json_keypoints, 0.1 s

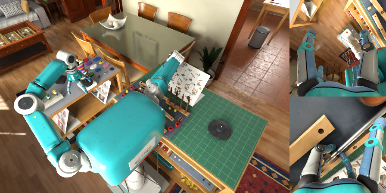R 261 -545 26, 13 -34 -93, 1 -94 34, 18, tips 0 -16 123, 94 0 110, 0 15 123, -94 0 110. L 418 -13 426, 0 0 -100, -1 -100 0, 126, tips 0 73 123, 73 0 123, 0 -73 123, -73 0 123. Base. Camera -363 221 1133, 45 -47 -76, -74 -68 -2
{"right": {"points": [245.8, -504.5, 137.4, 261.1, -527.5, 19.2, 261.3, -562.9, 32.1], "thumb": [0.0, -15.6, 122.9], "index": [94.3, 0.0, 110.3], "middle": [0.0, 15.4, 122.8], "ring": [-94.2, 0.0, 110.4]}, "left": {"points": [417.8, -13.0, 546.5, 417.7, -86.3, 426.6, 418.6, 59.8, 426.3], "thumb": [0.0, 72.7, 123.1], "index": [72.8, 0.0, 123.1], "middle": [0.0, -72.8, 123.1], "ring": [-72.8, 0.0, 123.1]}, "base": [0.0, 0.0, 0.000]}

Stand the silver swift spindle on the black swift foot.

{"right": {"points": [245.8, -504.4, 137.5, 261.0, -531.3, 20.6, 261.2, -559.2, 30.8], "thumb": [0.0, -11.6, 122.9], "index": [96.4, 0.0, 108.2], "middle": [0.0, 11.4, 122.8], "ring": [-96.2, 0.0, 108.4]}, "left": {"points": [417.9, -13.0, 546.4, 417.8, -86.3, 426.6, 418.6, 59.8, 426.3]}}
